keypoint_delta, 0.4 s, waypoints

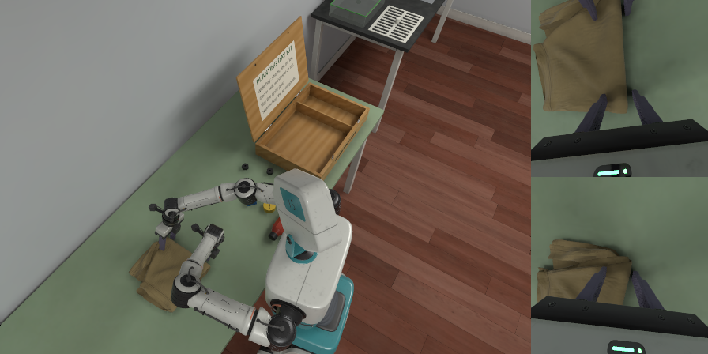R -424 1597 788, -24 96 -10, 50 22 84, 61. L -264 1596 686, -28 96 -5, 49 19 85, 60. Base. Camera 1621, 0 81 58, 100 0 0

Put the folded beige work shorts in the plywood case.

R497503496508503514493497488 L498501497492498488507504513 B500500500
